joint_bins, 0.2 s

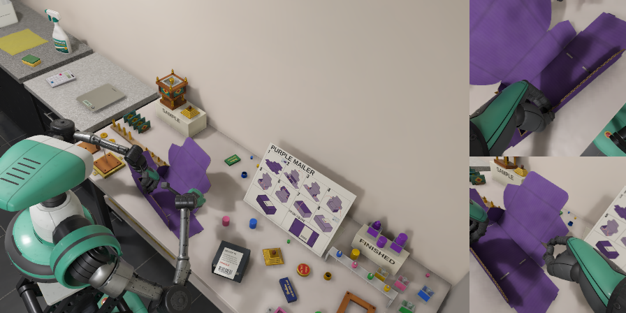R joints 44 40 -41 117 53 -74 38, 474 -57 968, -12 28 -95, 93 36 0, 0, tips 33 78 94, 29 110 121, 5 40 64, -10 38 59, -22 37 55. L joints 69 57 -75 122 63 -82 56, 397 150 909, -38 3 -93, -92 14 38, 0, tips 16 -41 123, 19 -55 124, 5 -54 125, -12 -50 121, -27 -53 110. Torso joints 280. Base. Camera -49 -924 2267, 47 53 -71, 79 -62 5

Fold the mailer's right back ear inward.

129 127 127 128 127 127 128 0 128 128 128 128 128 128 128 128 128 128 128 128 128 128 128 127 129 128 128 127 130 127 0 128 128 128 128 128 128 128 128 128 128 128 128 128 128 128 128 128 128 128
